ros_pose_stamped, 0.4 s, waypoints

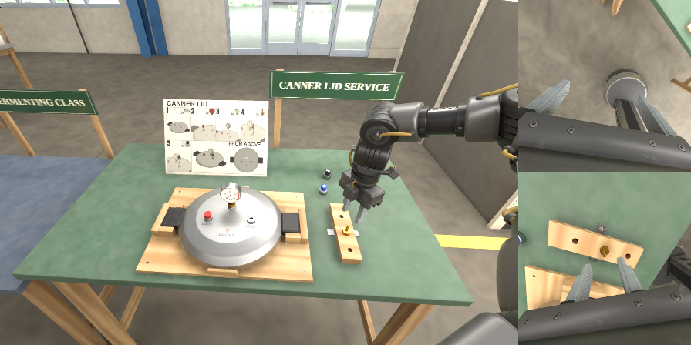R 470 -494 117, 0 0 -100, -100 -2 0, 42. L 434 367 282, 0 0 -100, 0 -100 0, 110. Base. Head -25 38. Camera 129 -36 660, 71 -33 -62, -42 -91 0
right_pose: {position: {x: 0.4702, y: -0.4938, z: 0.1168}, orientation: {x: 0.715, y: -0.699, z: 0.000, w: 0.001}}
right_gripper: {position: 0.0415}
left_pose: {position: {x: 0.4345, y: 0.3672, z: 0.2818}, orientation: {x: 1.000, y: 0.000, z: 0.000, w: 0.000}}
left_gripper: {position: 0.1100}
base: {forward: 0.0000, left: 0.0000, turn_left: 0.000}
head: {pan: -0.438, tilt: 0.665}

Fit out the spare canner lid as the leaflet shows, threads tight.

right_pose: {position: {x: 0.4697, y: -0.4941, z: 0.0772}, orientation: {x: 0.715, y: -0.700, z: 0.001, w: 0.000}}
left_pose: {position: {x: 0.4343, y: 0.3672, z: 0.2818}, orientation: {x: 1.000, y: 0.000, z: 0.000, w: 0.000}}
